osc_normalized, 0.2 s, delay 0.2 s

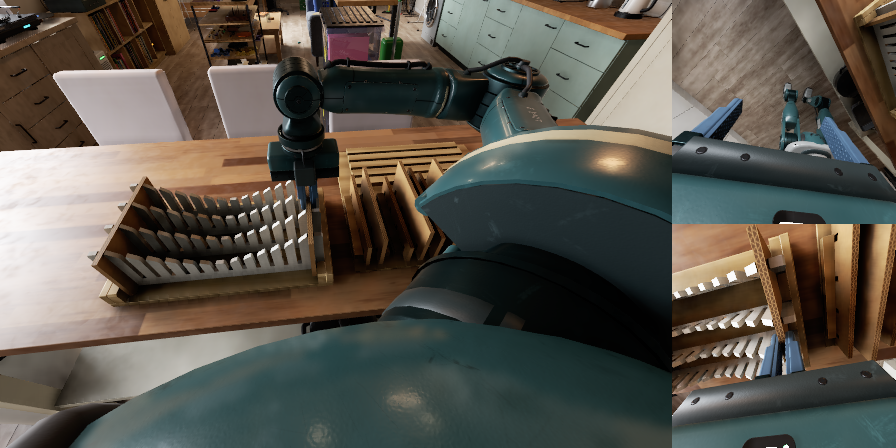R 378 -282 116, 1 -1 -100, -63 -77 0, 7. L 318 243 294, 0 0 -100, 0 -100 0, 110. Base. Head -46 49. Camera 84 -56 470, 46 -47 -75, -72 -70 0

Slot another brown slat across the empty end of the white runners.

[0.007, 0.003, 0.015, 0.007, -0.001, -0.002, 1.00, 0.000, 0.000, 0.000, 0.000, 0.000, 0.000, -1.00, 0.000, 0.000, 0.000, 0.000, 0.000]
